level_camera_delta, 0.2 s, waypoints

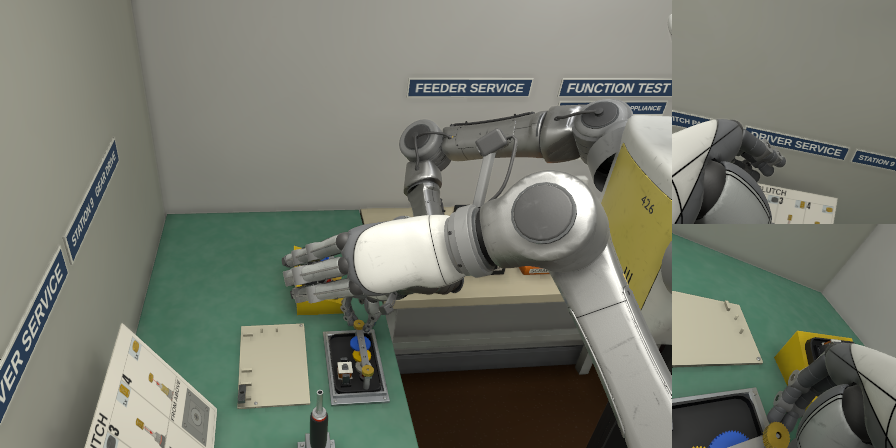R 89 907 934, -3 100 3, -75 -4 66, 20, tips 15 31 134, 27 67 135, 11 68 136, -11 46 60. L 26 382 496, -32 67 67, 91 3 41, 104, tips 9 10 133, 25 -112 135, 7 -113 135, -11 -113 131. Camera 1776, 2 56 83, 100 -4 0

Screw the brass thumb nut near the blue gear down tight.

R500500500500500500512t499494500i499509500m499508499r500498505 L500500500500500500500
